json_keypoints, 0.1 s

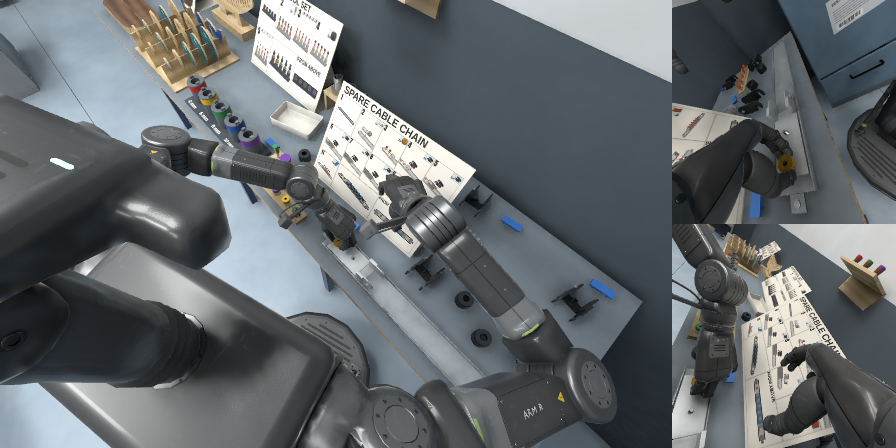R 410 -79 208, 14 11 -98, 76 63 17, 76, tips 15 1 124, 24 92 126, 7 92 125, -10 41 66, -22 39 60. L 350 29 29, 0 0 -100, 7 100 0, 18, tips 15 -30 124, 24 -62 125, 7 -64 125, -10 -43 56, -22 -42 51. Base. Camera 48 -164 817, 39 25 -88, 49 -87 -3
{"right": {"points": [393.6, -91.7, 326.3, 373.6, -109.3, 199.8, 446.3, -48.5, 216.4], "thumb": [14.8, 0.8, 124.2], "index": [24.1, 92.2, 125.7], "middle": [6.8, 91.9, 125.0], "ring": [-9.8, 40.6, 65.7], "little": [-21.5, 39.5, 59.6]}, "left": {"points": [349.8, 29.0, 149.0, 351.1, 48.5, 29.1, 348.5, 10.3, 29.0], "thumb": [15.0, -29.8, 124.3], "index": [23.8, -62.3, 125.2], "middle": [6.6, -63.9, 125.4], "ring": [-9.7, -43.1, 55.7], "little": [-22.0, -42.1, 50.9]}, "base": [0.0, 0.0, 0.000]}

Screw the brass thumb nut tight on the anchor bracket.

{"right": {"points": [393.8, -92.0, 326.2, 373.6, -109.8, 199.7, 446.6, -48.8, 216.3], "thumb": [14.6, 0.9, 124.2], "index": [24.1, 92.3, 125.7], "middle": [6.8, 92.0, 125.0], "little": [-21.3, 39.5, 59.7]}, "left": {"points": [349.4, 28.8, 149.1, 350.8, 49.7, 29.2, 348.0, 8.8, 29.1], "thumb": [14.8, -28.0, 124.5], "index": [24.7, -64.0, 125.2], "middle": [6.7, -65.6, 125.6], "ring": [-9.8, -43.3, 55.5], "little": [-21.7, -42.1, 50.9]}}
